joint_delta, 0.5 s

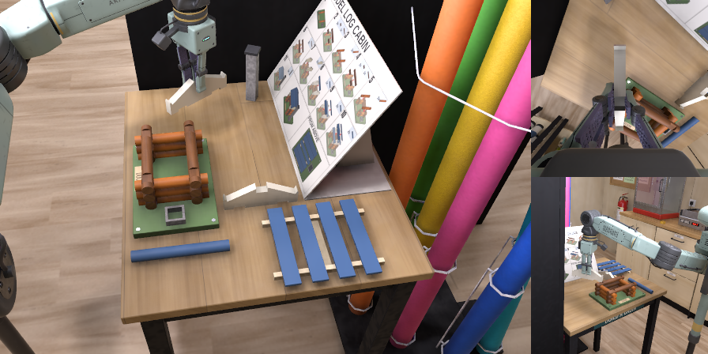R joints -101 106 81 77 -104 -101 -18, 513 503 156, 0 1 -100, 63 -78 -1, 15. Torso joints 619. Base. Camera 569 -360 773, 8 68 -73, 100 -8 3

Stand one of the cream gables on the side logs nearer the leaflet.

R370465441714485495718485 B500500500
